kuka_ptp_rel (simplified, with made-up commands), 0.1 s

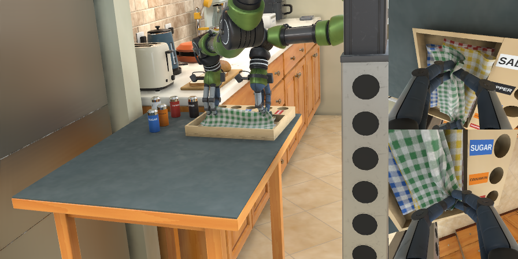R joints 10 -36 122 25 -89 82, 229 -237 67, -1 -26 -96, -5 -96 26, 0, tips 0 -5 143, 12 5 145, -12 7 145. L joints -53 27 57 18 -65 135, 405 -221 63, 2 25 -97, -5 -97 -25, 0, tips 0 7 143, 12 -6 145, -12 -6 145. Torso joints 807. Base. Camera -188 1393 525, 37 -88 -29, -93 -36 -9

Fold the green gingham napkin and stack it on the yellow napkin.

R: PTP_REL {A1 -0.26, A2 0.05, A3 -0.45, A4 -0.75, A5 0.56, A6 0.09}
L: PTP_REL {A1 -0.08, A2 0.61, A3 -1.29, A4 0.08, A5 0.67, A6 -0.15}
